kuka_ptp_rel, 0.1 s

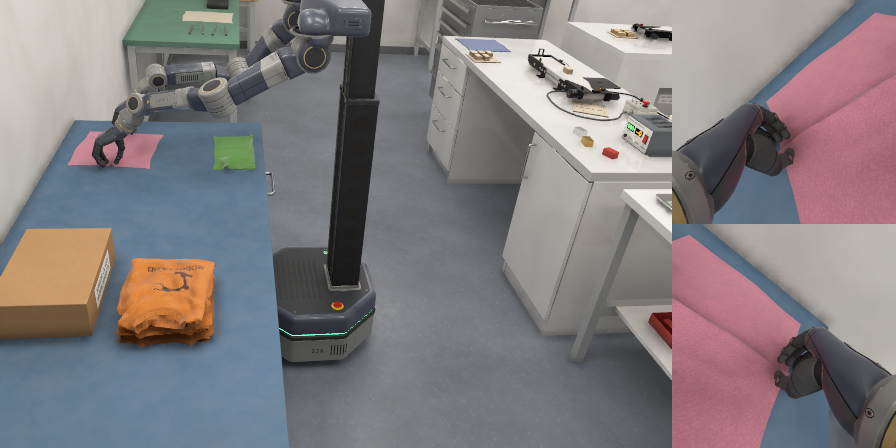R joints 8 47 -32 46 9 -53 23, 690 -163 814, 1 0 -100, 100 -7 1, 15, tips 16 36 122, 21 64 124, 4 68 124, -13 67 122, -27 68 109. L joints 7 65 -84 34 48 -40 39, 707 82 813, 1 0 -100, -100 7 -1, 17, tips 16 -34 122, 21 -65 124, 4 -67 124, -12 -66 121, -28 -68 110. Torso joints 610. Base. Camera 296 1975 1727, -16 -84 -52, -99 14 7

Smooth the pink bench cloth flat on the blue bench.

R: PTP_REL {A1 0.02, A2 -0.19, A3 -0.03, A4 0.12, A5 -0.10, A6 0.07, A7 0.08}
R: GRIP(0.0)
R: SET_thumb({thumb_x -0.4, thumb_y -5.8, thumb_z 2.8})
R: SET_index({index_x 0.0, index_y 2.4, index_z 0.1})
R: SET_ring({ring_x 0.0, ring_y -1.2, ring_z -0.1})
R: SET_little({little_x 0.2, little_y -2.2, little_z 0.0})
L: PTP_REL {A1 0.08, A2 -0.06, A3 -0.03, A4 0.10, A5 -0.10, A6 0.02, A7 0.08}
L: GRIP(0.4)
L: SET_thumb({thumb_x -0.1, thumb_y 3.3, thumb_z 1.1})
L: SET_index({index_x 0.0, index_y -1.0, index_z -0.3})
L: SET_little({little_x 0.0, little_y 1.1, little_z 0.0})
